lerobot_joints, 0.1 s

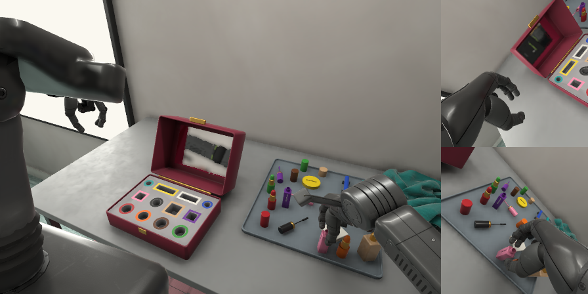R joints 71 84 -50 124 72 -67 34, 468 -344 67, 0 0 -100, 99 14 0, 31, tips 15 24 124, 23 70 125, 6 70 125, -10 41 66, -22 39 59. L joints 108 70 -59 110 94 -87 16, 482 297 224, 0 0 -100, -90 44 0, 32, tips 15 -23 125, 24 -71 125, 6 -70 125, -10 -40 66, -22 -39 60. Torso joints 145. Base. Camera -7 -254 559, 80 29 -53, 34 -94 0
{"right_j1.pos": 71.4, "right_j2.pos": 84.1, "right_j3.pos": -50.1, "right_j4.pos": 124.5, "right_j5.pos": 72.4, "right_j6.pos": -67.4, "right_j7.pos": 33.9, "right_grip.pos": 32, "right_thumb_x.pos": 15.2, "right_thumb_y.pos": 23.9, "right_thumb_z.pos": 124.0, "right_index_x.pos": 23.4, "right_index_y.pos": 69.7, "right_index_z.pos": 125.2, "right_middle_x.pos": 6.0, "right_middle_y.pos": 69.7, "right_middle_z.pos": 124.9, "right_ring_x.pos": -9.7, "right_ring_y.pos": 40.5, "right_ring_z.pos": 66.3, "right_little_x.pos": -21.6, "right_little_y.pos": 38.8, "right_little_z.pos": 59.2, "left_j1.pos": 108.0, "left_j2.pos": 69.6, "left_j3.pos": -59.2, "left_j4.pos": 110.0, "left_j5.pos": 94.3, "left_j6.pos": -86.7, "left_j7.pos": 16.2, "left_grip.pos": 34, "left_thumb_x.pos": 15.1, "left_thumb_y.pos": -23.0, "left_thumb_z.pos": 124.6, "left_index_x.pos": 23.8, "left_index_y.pos": -70.5, "left_index_z.pos": 124.9, "left_middle_x.pos": 6.1, "left_middle_y.pos": -69.9, "left_middle_z.pos": 124.9, "left_ring_x.pos": -10.0, "left_ring_y.pos": -40.1, "left_ring_z.pos": 66.3, "left_little_x.pos": -21.7, "left_little_y.pos": -39.2, "left_little_z.pos": 59.7, "t1.pos": 145.0, "forward.pos": 0.0, "left.pos": 0.0, "turn_left.pos": 0.0}

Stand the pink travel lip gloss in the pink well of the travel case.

{"right_j1.pos": 70.6, "right_j2.pos": 84.3, "right_j3.pos": -50.6, "right_j4.pos": 124.7, "right_j5.pos": 71.5, "right_j6.pos": -66.3, "right_j7.pos": 34.4, "right_grip.pos": 32, "right_thumb_x.pos": 15.2, "right_thumb_y.pos": 23.9, "right_thumb_z.pos": 123.9, "right_index_x.pos": 23.4, "right_index_y.pos": 69.8, "right_index_z.pos": 125.1, "right_middle_x.pos": 6.0, "right_middle_y.pos": 69.8, "right_middle_z.pos": 124.9, "right_ring_x.pos": -9.7, "right_ring_y.pos": 40.6, "right_ring_z.pos": 66.5, "right_little_x.pos": -21.5, "right_little_y.pos": 38.8, "right_little_z.pos": 59.1, "left_j1.pos": 108.0, "left_j2.pos": 69.6, "left_j3.pos": -59.2, "left_j4.pos": 110.1, "left_j5.pos": 94.2, "left_j6.pos": -86.7, "left_j7.pos": 16.2, "left_grip.pos": 33, "left_thumb_x.pos": 15.2, "left_thumb_y.pos": -23.7, "left_thumb_z.pos": 124.2, "left_index_x.pos": 23.8, "left_index_y.pos": -70.6, "left_index_z.pos": 124.9, "left_middle_x.pos": 6.2, "left_middle_y.pos": -69.4, "left_middle_z.pos": 125.0, "left_ring_x.pos": -10.0, "left_ring_y.pos": -40.1, "left_ring_z.pos": 66.4, "left_little_x.pos": -21.3, "left_little_y.pos": -39.1, "left_little_z.pos": 59.0, "t1.pos": 145.0, "forward.pos": 0.0, "left.pos": 0.0, "turn_left.pos": 0.0}
